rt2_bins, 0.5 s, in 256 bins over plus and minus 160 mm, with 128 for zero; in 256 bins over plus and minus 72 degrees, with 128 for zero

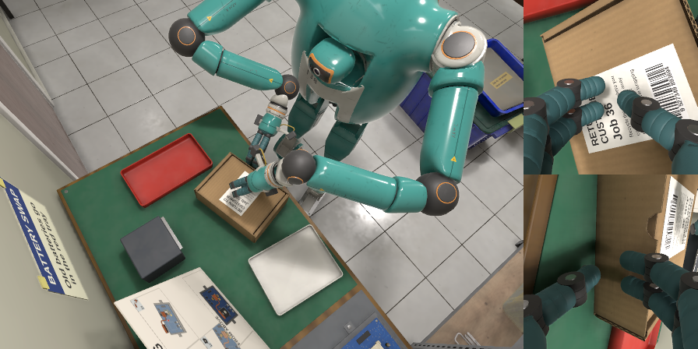R 397 -50 41, 81 16 -56, 55 11 83, 16, tips 0 -17 146, 12 15 146, -12 16 147. L 505 -11 99, 19 -50 -85, -86 33 -39, 10, tips 0 14 146, 12 -13 147, -12 -13 147. Base. Camera 782 206 911, -38 -22 -90, -61 79 6

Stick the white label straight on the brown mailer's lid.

0 128 128 128 128 128 128 224 128 128 128 128 128 128 128 128 128 158 149 116 128 128 128 236 128 128 128 128 128 128 128 128 128 128 128 128
